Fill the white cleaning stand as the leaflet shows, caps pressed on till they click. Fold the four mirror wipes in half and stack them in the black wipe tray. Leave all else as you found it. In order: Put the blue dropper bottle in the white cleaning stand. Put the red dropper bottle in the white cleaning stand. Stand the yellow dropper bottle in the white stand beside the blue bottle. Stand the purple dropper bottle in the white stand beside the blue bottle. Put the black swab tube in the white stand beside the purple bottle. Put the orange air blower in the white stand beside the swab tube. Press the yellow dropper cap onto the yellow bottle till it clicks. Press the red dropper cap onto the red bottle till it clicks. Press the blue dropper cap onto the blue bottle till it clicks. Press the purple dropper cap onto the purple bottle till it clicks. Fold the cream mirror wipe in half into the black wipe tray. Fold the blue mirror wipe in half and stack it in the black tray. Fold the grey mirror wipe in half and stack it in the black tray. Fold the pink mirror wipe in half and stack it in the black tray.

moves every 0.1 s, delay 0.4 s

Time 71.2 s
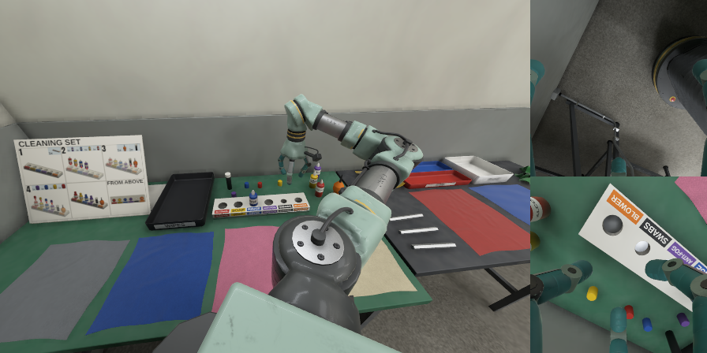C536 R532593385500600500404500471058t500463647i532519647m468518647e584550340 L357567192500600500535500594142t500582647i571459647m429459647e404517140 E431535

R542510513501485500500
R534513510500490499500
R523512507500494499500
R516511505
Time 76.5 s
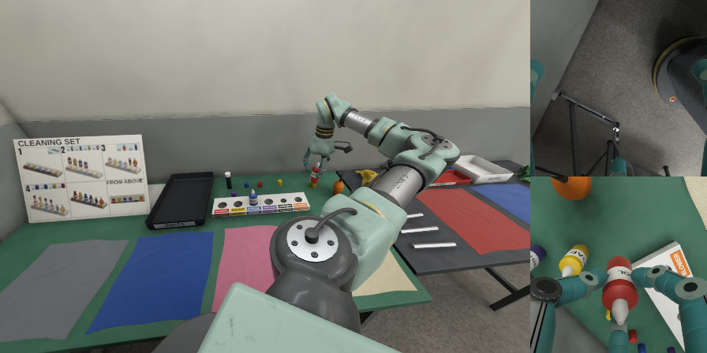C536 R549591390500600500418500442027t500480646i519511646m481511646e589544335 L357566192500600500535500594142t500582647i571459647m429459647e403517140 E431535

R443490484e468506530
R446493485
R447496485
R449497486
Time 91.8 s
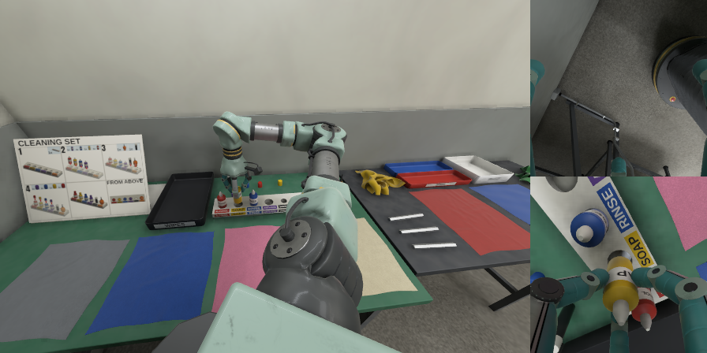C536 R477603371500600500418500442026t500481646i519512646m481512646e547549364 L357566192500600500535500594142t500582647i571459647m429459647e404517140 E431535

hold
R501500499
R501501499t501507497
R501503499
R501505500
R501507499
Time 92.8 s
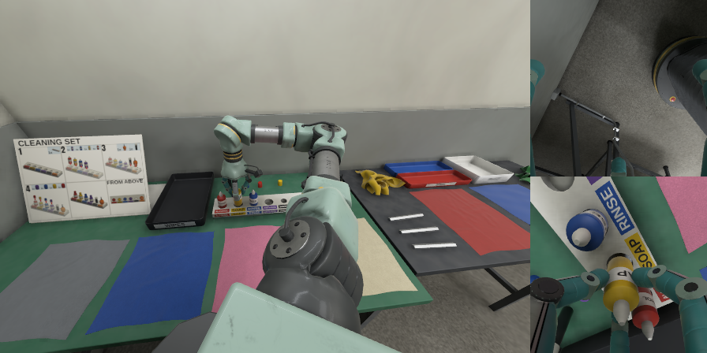C536 R477605371500600500418500442027t500481646i519512646m481513646e547549364 L357566192500600500535500594142t500582647i571459647m429459647e404517140 E431535

R501506499
R501504499
R501502499
hold
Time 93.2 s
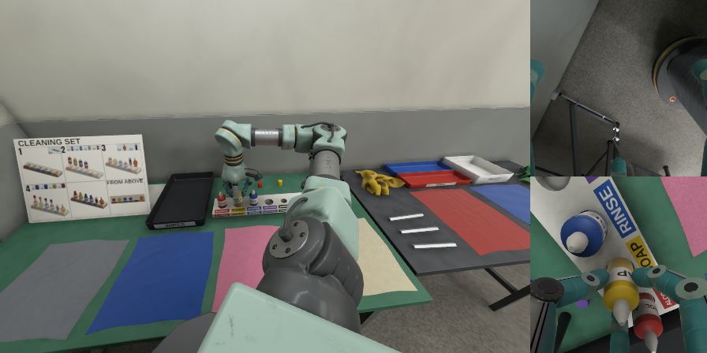C536 R477608371500600500418500442027t500481646i519512646m481513646e547550364 L357566192500600500535500594142t500582647i571459647m429459647e404517140 E431535

hold
hold
R500499499t500503499i495498498m505497498
Rt500499500i499500500m501500500
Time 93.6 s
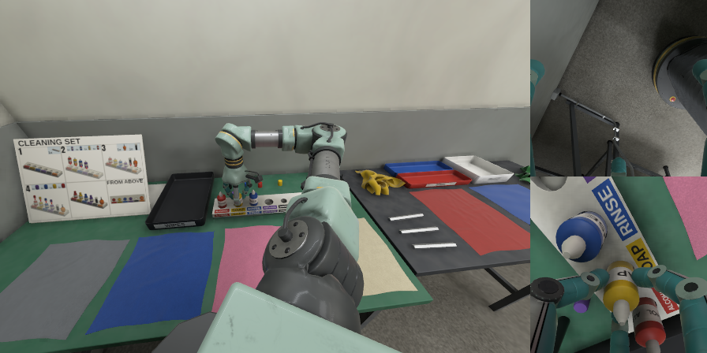C536 R477610371500600500418500442027t500481646i519512646m481513646e547550364 L357566192500600500535500594142t500582647i571459647m429459647e404517140 E431535

Rt500499500i501501500m499501500
Rt500498500i502501500m498501500
R501499499t500497500i503502500m497502500
Rt500490500i507504500m493504500
Rt500490500m494503500
Rm496501500
Rm498500500
Ri501500500
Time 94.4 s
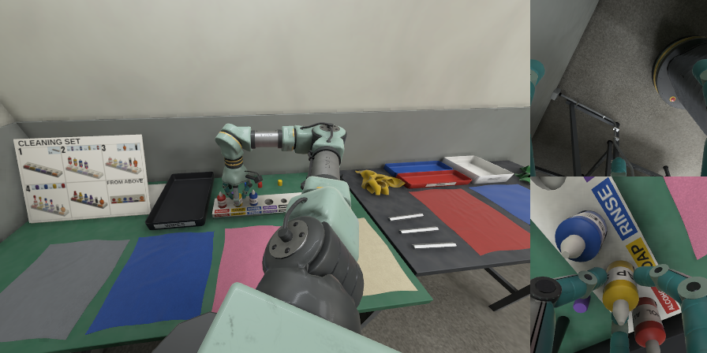C536 R477610372500600500418500442034t500477647i522513646m478514647e547550364 L357566192500600500535500594142t500582647i571459647m429459647e404517140 E431535

hold
hold
R501489499t500497500i503501500m497501500
R501479498
R500467499
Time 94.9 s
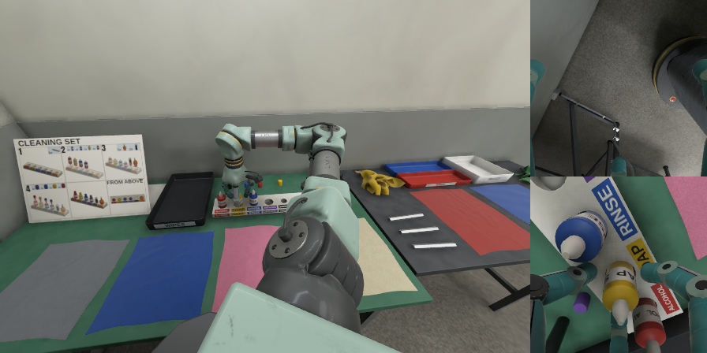C536 R477610372500600500418500442048t500468647i528516646m473516647e547550364 L357566192500600500535500594142t500582647i571459647m429459647e404517140 E431535

R501462499
R504465500
R509474503
R521483509e514491495
R534489516e526485489
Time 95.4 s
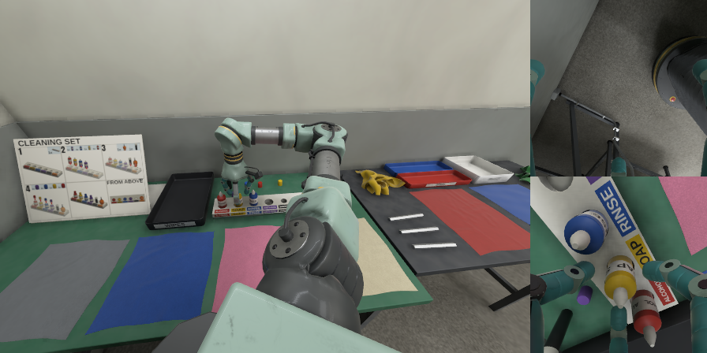C536 R477603371500600500418500442054t500465647i530517646m470517647e547549364 L357566192500600500535500594142t500582647i571459647m429459647e404517140 E431535

R547492523e536480483
R555494527
R556495528
R554497527501500500500
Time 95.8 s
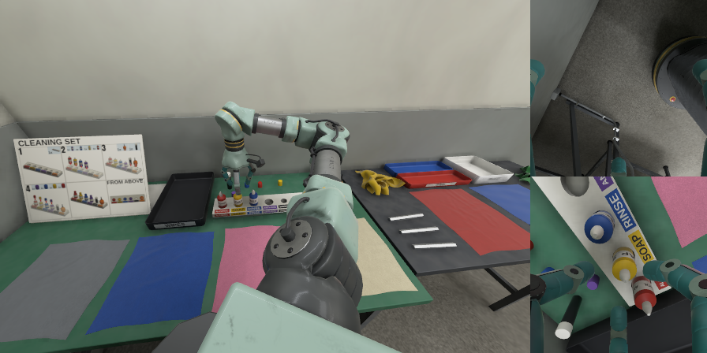C536 R481594374500600500418500442054t500465647i530517646m470518647e552546362 L357566192500600500535500594142t500582647i571459647m429459647e404517140 E431535

R550498526502500500500
R547499525503500500500
R546499525503500500500
R545499525503500500500e516496487
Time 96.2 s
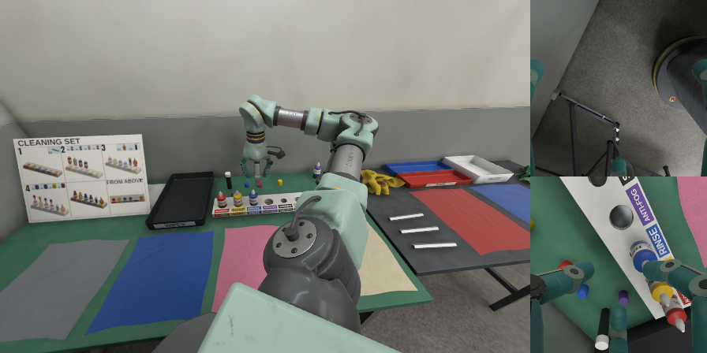C536 R500592383500600500419500442054t500465647i530517646m470517647e565538354 L357566192500600500535500594142t500582647i571459647m429459647e404516140 E431535

R546499526504500500500
R545499526504500500500
R545500527504500500500
R544500527504500500500
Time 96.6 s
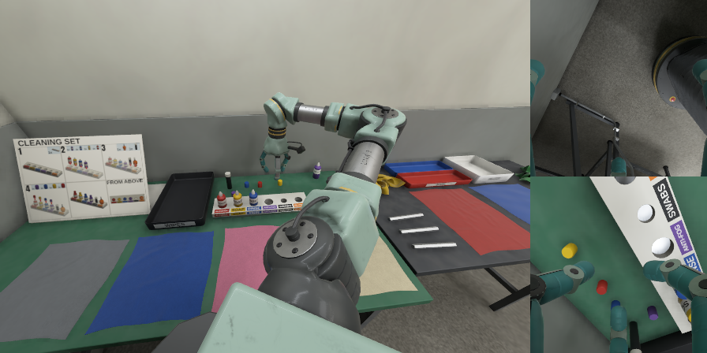C536 R516593393499600503419501442054t500465647i530517646m470517647e573534348 L357566192500600500535500594142t500582647i571459647m429459647e404516140 E431535

R544501527
R544501526503500500500
R543502526504500500500e502505500
R543502526504500500500e501507501
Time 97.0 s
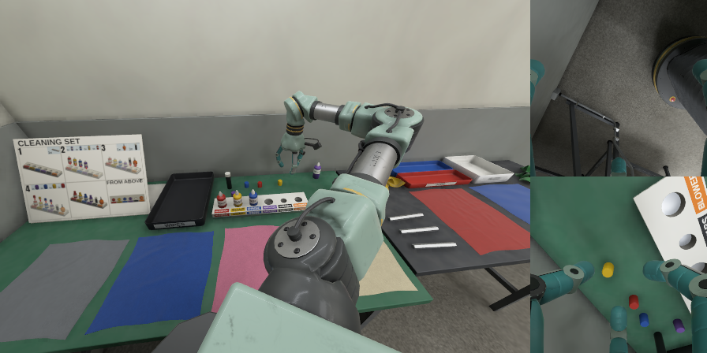C536 R532593403499600507419503442054t500465647i530517646m470517647e577533344 L357566192500600500535500594142t500582647i571459647m429459647e404517140 E431535

R541503526504500500500e498508504
R540503525503500500500e495508506
R535507522
R530510518502500499500
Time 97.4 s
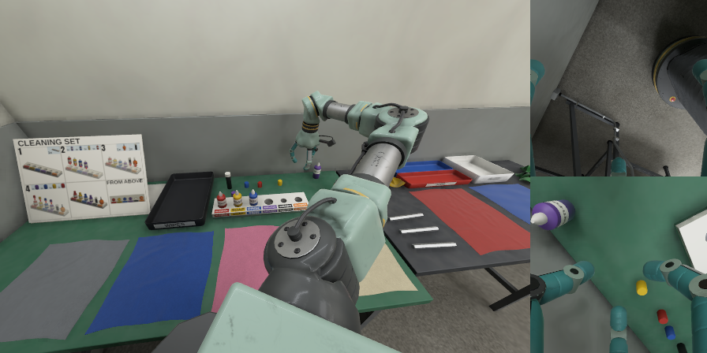C536 R547594413499599510419505442054t500465647i530517646m470517647e578534344 L357566192500600500535500594142t500582647i571459647m429459647e404517140 E431535

R522511513
R516509509
R509505505
hold
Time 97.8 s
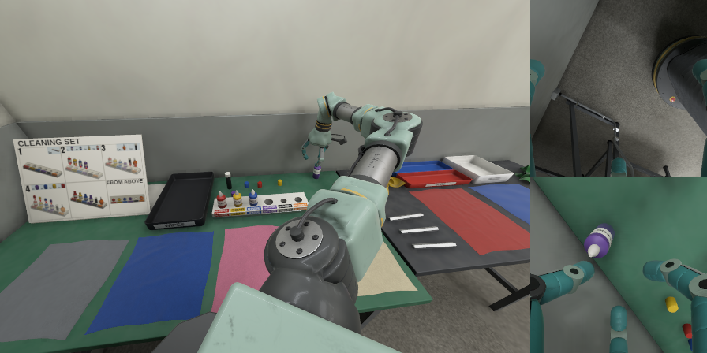C536 R560596422498599513419506442054t500465647i530517646m470517647e576538346 L357566192500600500535500594142t500582647i571459647m429459647e404517140 E431535

hold
hold
R500501499t500503500i497499500m502499500
R500505499t500504499i496498499m505497499
